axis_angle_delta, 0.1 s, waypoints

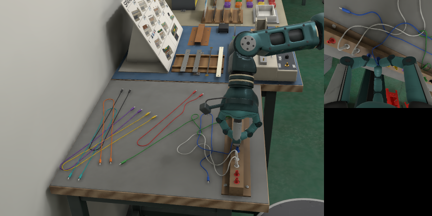R 321 149 44, 0 0 -100, -8 -100 0, 4, tips 0 -11 137, 10 6 137, -7 4 137. Base. Camera 349 978 677, 16 -83 -54, -99 -16 -6

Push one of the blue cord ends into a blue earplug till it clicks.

position: 0.0 0.0 0.0; gripper: 0.0; thumb: 0.0 0.2 -0.2; index: -0.3 -0.2 -0.3; middle: 0.6 -0.4 -0.2
base: 0.0 0.0 0.0
